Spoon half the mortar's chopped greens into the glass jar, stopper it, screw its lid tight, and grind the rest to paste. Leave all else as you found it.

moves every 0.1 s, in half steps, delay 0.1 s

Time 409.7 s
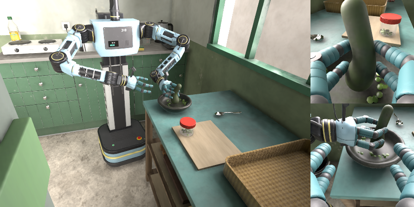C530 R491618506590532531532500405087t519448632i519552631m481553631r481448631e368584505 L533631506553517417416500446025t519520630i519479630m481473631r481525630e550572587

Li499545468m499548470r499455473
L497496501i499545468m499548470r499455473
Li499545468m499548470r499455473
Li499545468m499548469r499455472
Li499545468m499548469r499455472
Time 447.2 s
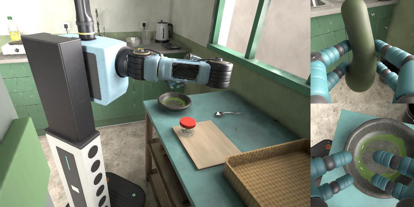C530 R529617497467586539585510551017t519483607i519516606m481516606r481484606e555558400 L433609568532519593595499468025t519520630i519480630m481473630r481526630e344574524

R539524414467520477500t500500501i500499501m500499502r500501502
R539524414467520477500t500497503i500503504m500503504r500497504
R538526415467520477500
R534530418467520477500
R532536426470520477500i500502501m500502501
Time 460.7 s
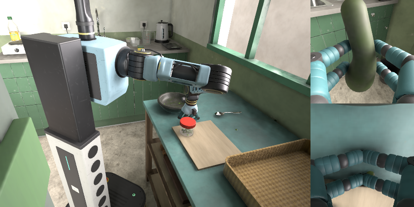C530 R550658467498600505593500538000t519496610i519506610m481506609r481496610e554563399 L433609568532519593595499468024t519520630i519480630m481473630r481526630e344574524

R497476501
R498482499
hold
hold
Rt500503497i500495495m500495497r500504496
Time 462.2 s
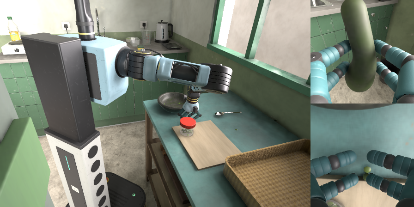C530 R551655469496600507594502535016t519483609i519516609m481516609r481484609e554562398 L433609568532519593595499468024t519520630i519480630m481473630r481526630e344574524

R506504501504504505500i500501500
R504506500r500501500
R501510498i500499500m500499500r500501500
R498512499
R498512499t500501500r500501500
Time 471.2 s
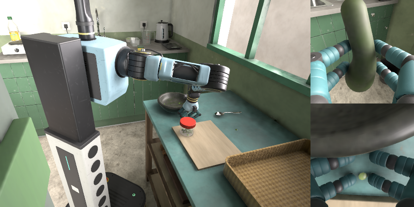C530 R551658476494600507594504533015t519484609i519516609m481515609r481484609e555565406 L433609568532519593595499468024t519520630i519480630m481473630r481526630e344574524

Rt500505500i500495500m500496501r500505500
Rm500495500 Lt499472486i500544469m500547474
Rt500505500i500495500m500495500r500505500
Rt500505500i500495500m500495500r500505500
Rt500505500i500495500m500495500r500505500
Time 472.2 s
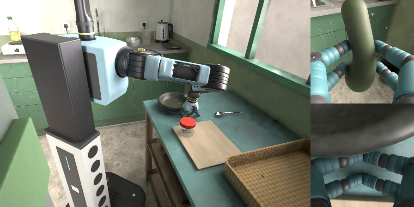C530 R551658476494600507594504533000t519496611i519507611m481507610r481494610e555565406 L433609567532519593595499468025t518520630i519480630m481473630r481525630e344574524

R501500498t500503497i500496497m500497499r500502498
Rt500504496i500495496m500495498r500502498
hold
Ri500495496
Rt500500498i500497497m500498499r500501499
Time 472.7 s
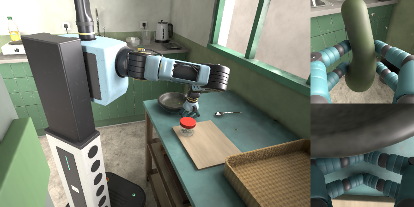C530 R551658476494600507594504533000t519496611i519507611m481507609r481495610e555565406 L433609568532519593595499468025t518520630i519480630m481473630r481525630e344574524

Rm500499499
Rt500500498m500498499
Rt500501498m500498498r500502498
Rt500502498i500497497
R498480496503500499500t500502498
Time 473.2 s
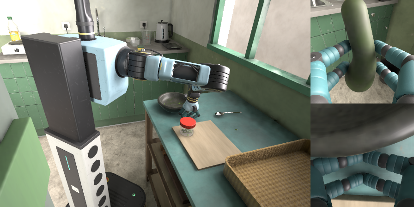C530 R551658476494600507594504533000t519494610i519507610m481507609r481495610e555565406 L433609568532519593595499468025t518520630i519480630m481473630r481525630e344574524

R498452496i500497498
R499430494502500497500
R499422494502500497500t500501499i500498498
R497422498502500497500
R493428503502500497500
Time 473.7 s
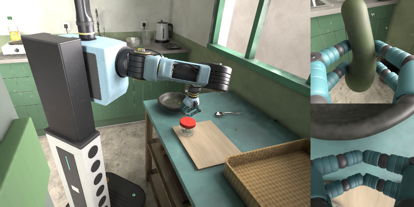C530 R551647475496600509594501533000t519494609i519507609m481507609r481495610e554561399 L433609567532519593595499468025t518520630i519480630m481473630r481525630e344574524

R484442523
R473458544t500501499
R461476567r500502498
R453488584
R449494591e508504601
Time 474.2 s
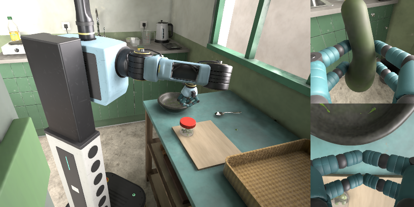C530 R546637484497600509594500533000t519494609i519507609m481507609r481495609e556561407 L433609567532519593595499468025t518520630i519480630m481473630r481525630e344574524

R447496594t500501499e503500603
R449500591501500498500m500499499
R451508583
R460520565i500499499 Lt501472486i499544469m499547473r499454469
R474534543
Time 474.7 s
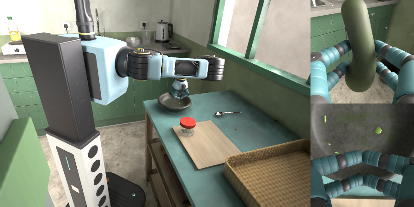C530 R536637503497600508595500533000t519494609i519507609m481508609r481495609e555562428 L433609568532519593595499468025t518520630i519480630m481473630r481525630e344574524

R486550522
R496560507
R498550499r500501499
hold
R499510497
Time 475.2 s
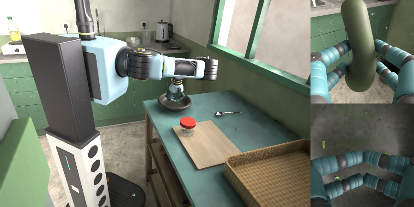C530 R534648508497600508595500533000t519494609i519507609m481508609r481494609e553567433 L433609568532519593595499468024t519520630i519480630m481473630r481525630e344574524

hold
Ri500498499
hold
Rt500500499i500499499
Rt500496500i500503500m500503500r500497500
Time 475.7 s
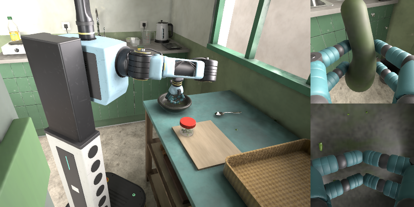C530 R534649508497600509595500533000t519494609i519507609m481508609r481494609e553567433 L433609568532519593595499468024t519520630i519480630m481473630r481525630e344574524

Rt500490500i500509500m500508500r500491500
Rt500488500i500512500m500510500r500488499
Rr500490500
Rt500496500i500505500r500495500
Ri500501500
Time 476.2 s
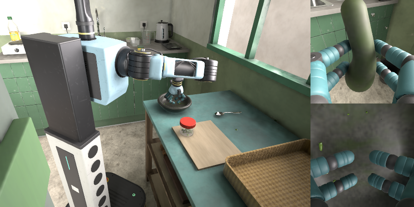C530 R534649508497600509595500533021t519481609i519519609m481517609r481482609e553567433 L433609568532519593595499468024t519520630i519480630m481473630r481525630e344574524

Rt500501500
hold
Ri500499500
Rm500499500
Rt500501500i500499500r500501500
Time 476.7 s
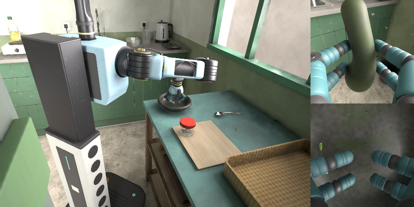C530 R534649508497600509595500533020t519482609i519518609m481518609r481482609e553567433 L433609568532519593595499468024t519520630i519480630m481473630r481525630e344574524

hold
hold
hold
R499462497
R502428497
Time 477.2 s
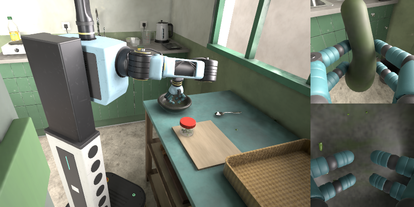C530 R534647508497600509595500533018t519483609i519517609m481517609r481483609e554566433 L433609568532519593595499468024t519520630i519480630m481473630r481525630e344574524

R510406487
R523408474500498500500e511462462
R544418455499496502500
R562428437
R575436428498496503500
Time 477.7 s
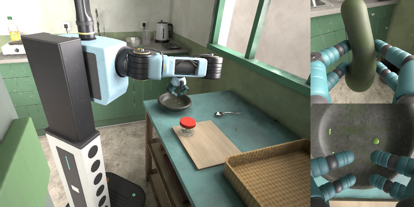C530 R540629502497600509594500534018t519483609i519517609m481517609r481483609e556559422 L433609568532519593595499468024t519520630i519480630m481473630r481525630e344574524

R579440422496494502500
R579440422496494502500
R580440420496494502500
R580440420
R575444424499496502500
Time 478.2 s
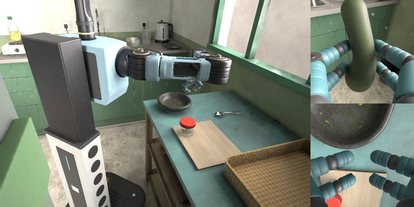C530 R555617487495600508593502538018t519483609i519517609m481517609r481483609e556557404 L433609568532519593595499468024t519520630i519480630m481473630r481525630e344574524

R552460445499496502500
hold
hold
hold
R499498497498500499500
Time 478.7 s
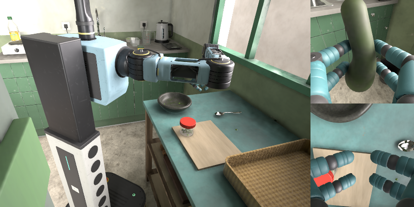C530 R564611479494599508592503539018t519483609i519517609m481517609r481483609e554556399 L433609567532519593595499468024t519520630i519480630m481473630r481525630e344574524

hold
hold
R533520480500496500500
R567542464500492500500
R593558449500488500500
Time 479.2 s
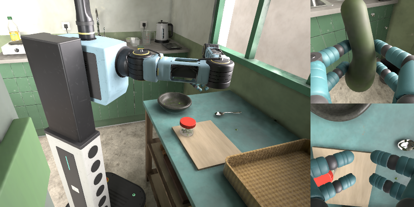C530 R568614476493600507591503541018t519483609i519517609m481517609r481483609e554557398 L433609568532519593595499468024t519520630i519480630m481473630r481525630e344574524

R600560444501486498500
R603560444499486497500
R603560444499488497500
R602562445499488497500
R602562445499488497500
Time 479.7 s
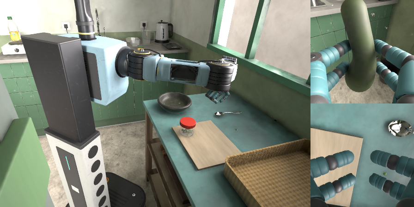C530 R590628465492600506587504550018t519483609i519517609m481517609r481483609e554559398 L433609567532519593595499468024t519520630i519480630m481473630r481525630e344574524

R599562446499486497500e509512539
R593564449499486497500e509514550
R575566459500490496500
R553570471500494496500
R529576483
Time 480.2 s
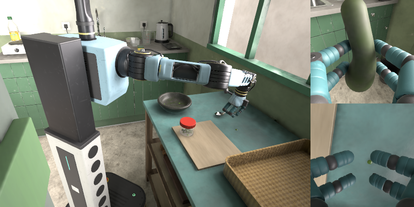C530 R608641456492600505582504557018t519483609i519517609m481517609r481483609e556563408 L433609567532519593595499468024t519520630i519480630m481473630r481525630e344574524

R512576491
R502554497
hold
R498508499501500498500
hold
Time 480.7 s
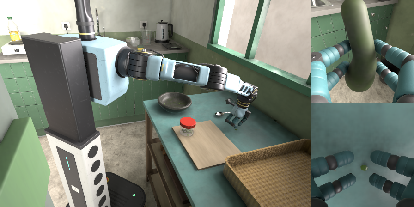C530 R610653455493600505582503557018t519483609i519517609m481517609r481483609e556567412 L433609567532519593595499468024t519520630i519480630m481473630r481525630e344574524

hold
hold
R498500499t500501499i500498499m500499499r500502499
R498504499m500498499
R498508499t500501500i500499500m500499500
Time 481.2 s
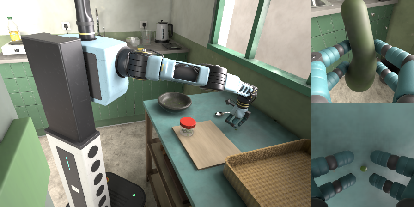C530 R611653455493600505582503557017t519483608i519517608m481517608r481484609e556567413 L433609567532519593595499468024t519520630i519480630m481473630r481525630e344574524

R498510499i500499500m500499500
R499510497t500500501i500500501m500500501r500499501
R499510497 Lt499472487i500545469
R499512497
R499512497
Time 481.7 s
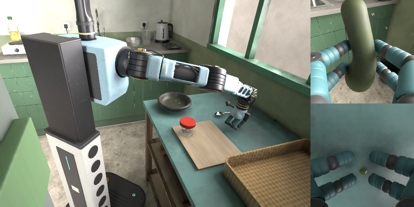C530 R611656455493600505582503557016t519484609i519516609m481516609r481484609e555569414 L433609567532519593595499468025t519520630i519480630m481473630r481525630e344574524

R499512497500498500500
R498510499
R498508499
hold
R497496498
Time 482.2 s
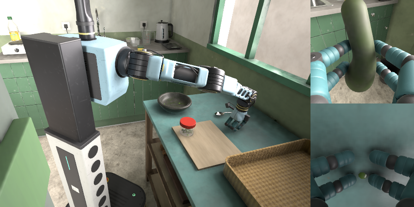C530 R611658455493600505581503558016t519484609i519516609m481516608r481484609e555571416 L433609567532519593595499468025t519520630i519480630m481473630r481525630e344574524

hold
Rm500501501
R498498499
hold
hold
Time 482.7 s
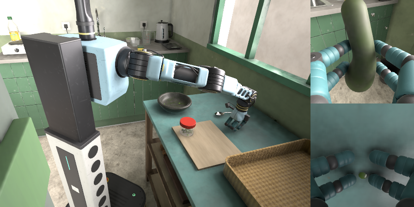C530 R611658455493600505581503558016t519484609i519516609m481516609r481484609e555570416 L433609567532519593595499468025t519520630i519480630m481473630r481525630e344574524

Ri500499499m500499499r500501499
Rt500505497i500492495m500492495r500508495
Rt500510493i500485489m500485489r500515489
Rt500513489i500481484m500481484r500519484
Rt500499503i500503504m500503504r500497504
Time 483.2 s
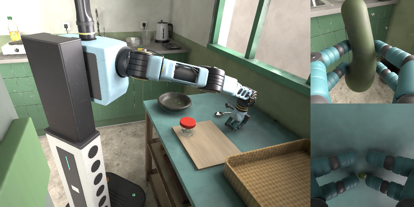C530 R611658455493600505581503558000t519491605i519506602m481506602r481494603e555570416 L433609567532519593595499468025t519520630i519480630m481473630r481525630e344574524

hold
Rt500501504i500502508m500501507r500500506
Rr500502503
Rt500504500m500496501r500504501
R498500496t500505500i500495500m500495500r500504500
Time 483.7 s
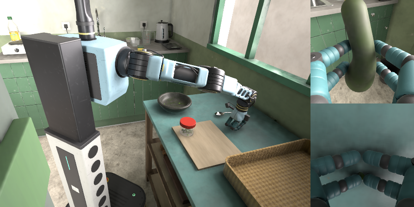C530 R611658455493600505581503558000t519492609i519507609m481508609r481493609e555570416 L433609567532519593595499468025t519520630i519480630m481473630r481525630e344574524

Rt500505500i500495500m500495500r500505500
Rt500505500i500495500m500495500r500504501
Rt500506499i500494499m500494499r500505500
R498502499t500503498i500496497m500497498r500502499
R498502499t500507493i500488490m500490492r500510492
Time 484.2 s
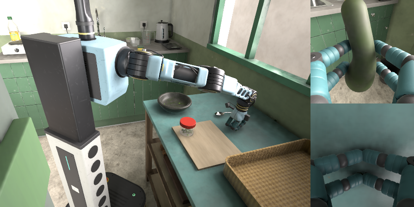C530 R611658454493600505581503558000t519495612i519506612m481506611r481495611e555570416 L433609567532519593595499468025t519520630i519480630m481473630r481525630e344574524

R498500499502500501500t500513488i500481481m500482483r500517484
Rt500516483i500476473m500477475r500522476
hold
Rt500515485
Rt500515486
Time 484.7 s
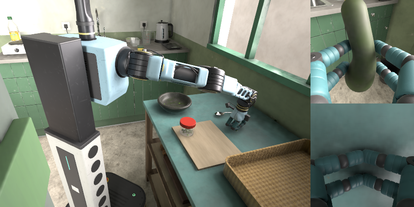C530 R611658455493600505581503558000t519496609i519505611m481505610r481496609e555570416 L433609567532519593595499468025t519520630i519480630m481473630r481525630e344574524

hold
hold
Rr500521478
hold
hold
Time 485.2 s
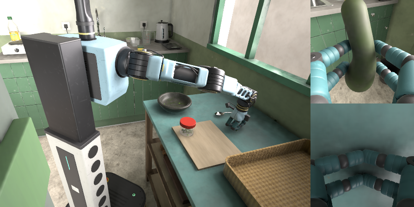C530 R611658455493600506581503558000t519496609i519505611m481505610r481496609e555570416 L433609567532519593595499468025t519520630i519480630m481473630r481525630e344574524

hold
R497490498
R497484498
R497478498
R498476499
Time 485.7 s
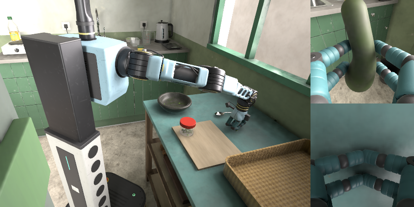C530 R611656454493600505581503558000t519496609i519505611m481505610r481496609e555569414 L433609567532519593595499468025t519520630i519480630m481473630r481525630e344574524

R498482499
hold
hold
Rt500506495i500489490m500489491r500510492 Li499545468m499547473r499454470
Rt500503496i500492492m500492493r500507494
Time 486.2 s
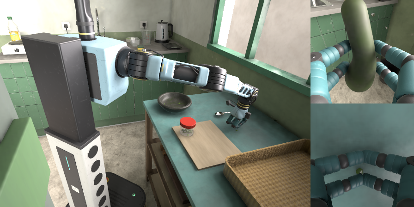C530 R611654454493600506581503558000t519496609i519505611m481505610r481496609e555568414 L433609567532519593595499468025t519520630i519480630m481473630r481525630e344574524

Rt500502497i500494493m500494494r500505495
Rt500502498i500496495m500496495r500504496
Rt500500499i500499497m500499497r500500498
R496496500t500499499i500499498
Ri500499498m500499498
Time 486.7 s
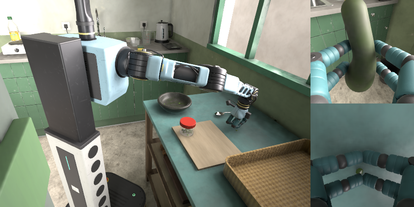C530 R611654454493600506581503558000t519494608i519507609m481507609r481494608e555568413 L433609567532519593595499468025t519520630i519480630m481473630r481525630e344574524

Li499545468m499547473r499454470
Li499545468m499547473r499454470
Li499545468m499547473r499454470
Rt500501500 Li499545468m499547473r499454470
Li499545468m499547473r499454470
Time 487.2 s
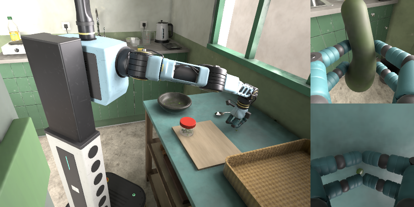C530 R611654455493600506581503558000t519493608i519507609m481507609r481494608e556568413 L433609567532519593595499468025t519520630i519480630m481473630r481525630e344574524

R497500498t500499500i500500499m500500499r500499500 Lt501472487i499545468m499547473r499454470
R495502497t500495501i500505500m500505500r500494501 Li499545468m499547473r499454470
R495504497t500490501i500510501m500510501r500489501 Lt500472487i499545468m499547473r499454470
R493504496t500490501i500511501m500511501r500489501 Li499545468m499547472r499454469
R495504497i500507500m500507500r500493500 Li499545468m499547472r499454469
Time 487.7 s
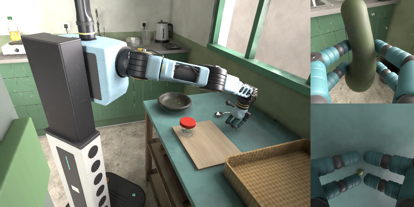C530 R610654454493600506581503558010t519486609i519513609m481513609r481487609e555568413 L433609567532519593595499468024t519520630i519480630m481473630r481525630e344574524

Rt500498500i500503500r500497500 Li499545468m499547473r499454470
Li499545468m499547473r499454470
R497498498t500501500m500499500r500501500 Li499545468m499547473r499454470
Ri500499500 Li499545468m499547473r499454470
Li499545468m499547473r499454470
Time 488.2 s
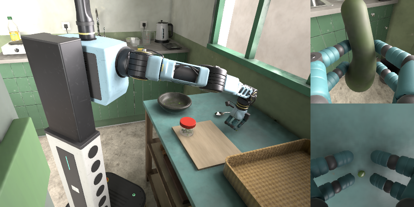C530 R610655454493600506581503558019t519483609i519518609m481518609r481482609e555568413 L433609567532519593595499468024t519520630i519480630m481473630r481525630e344574524

Li499545468m499547473r499454470
R499502497t500501500i500499500m500499500r500501500 Li499545468m499547473r499454470
R500504496 Li499545468m499547473r499454470
R499508494501502498500 Li499545468m499547473r499454470
R499508494 Li499545468m499547473r499454470
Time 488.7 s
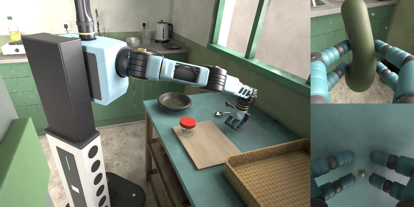C530 R610656454493600506582503558016t519484609i519516609m481516609r481484609e555569413 L433609567532519593595499468024t519520630i519480630m481473630r481525630e344574524

R499508494 Li499545468m499547473r499454470
R500508493 Li499545468m499547473r499454470
R500508493 Li499545468m499547473r499454470
R499508494 Li499545468m499547473r499454470
Li499545468m499547473r499454470
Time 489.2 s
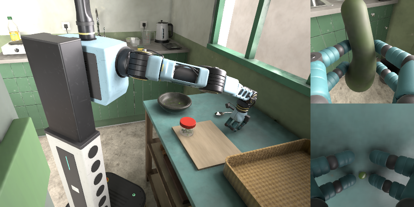C530 R610658453493600506582502557016t519484609i519516609m481516609r481484609e555570413 L433609567532519593595499468024t519520630i519480630m481473630r481525630e344574524

Li499545468m499547473r499454470
R498498499 Li499545468m499547473r499454470
Li499545468m499547473r499454470
Li499545468m499547473r499454470
Rm500501502 Li499545468m499547473r499454470
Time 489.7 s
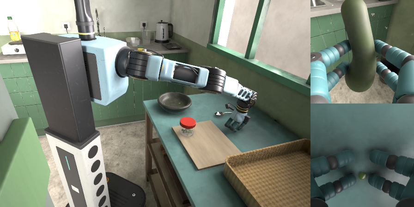C530 R611658453493600506582502557016t519484609i519516609m481516608r481484609e555570413 L433609567532519593595499468024t519520630i519480630m481473630r481525630e344574524

Li499545468m499547473r499454470
Li499545468m499547473r499454470
Li499545468m499547473r499454470
R497502498 Li499545468m499547473r499454470
Li499545468m499547473r499454470
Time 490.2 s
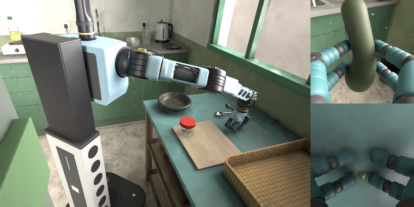C530 R611658453493600506582502557016t519484609i519516609m481515609r481484609e555570413 L433609567532519593595499468024t519520630i519480630m481473630r481525630e344574524

Rm500502502 Li499545468m499547473r499454470
Li499545468m499547473r499454470
Li499545468m499547473r499454470
R498504499t500505500i500495500m500496501r500505500 Li499545468m499547473r499454470
Rm500495500 Li499545468m499547473r499454470
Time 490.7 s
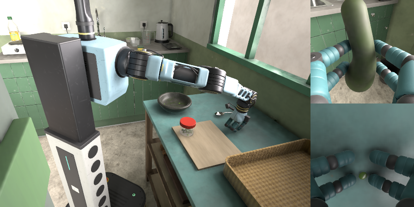C530 R611658453494600506582502557014t519485609i519515609m481515609r481485609e555570413 L433609567532519593595499468024t519520630i519480630m481473630r481525630e344574524

R497502498t500505500i500495500r500505500 Li499545468m499547473r499454470
Rt500505500i500495500m500496501r500504501 Li499545468m499547473r499454470
Rt500505500i500495500m500496501r500504501 Li499545468m499547473r499454470
Rt500505500i500495500m500496501r500504501 Li499545468m499547473r499454470
R498502499t500505500i500495500m500496501r500504501 Li499545468m499547473r499454470
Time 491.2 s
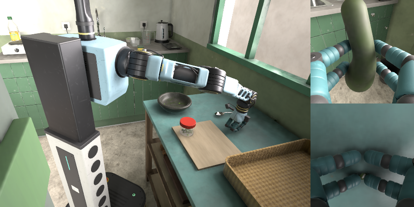C530 R610658453494600506582502557000t519493609i519508609m481509608r481491609e555570413 L433609567532519593595499468024t519520630i519480630m481473630r481525630e344574524

R498504499t500505500i500495500m500502501r500505500 Li499545468m499547473r499454470
Rt500506499i500494499r500505500 Li499545468m499547473r499454470
Ri500493499r500505500 Li499545468m499547473r499454470
Ri500493498m500501501r500505500 Li499545468m499547473r499454470
Rt500503497i500496496m500498500r500501499 Li499545468m499547473r499454470
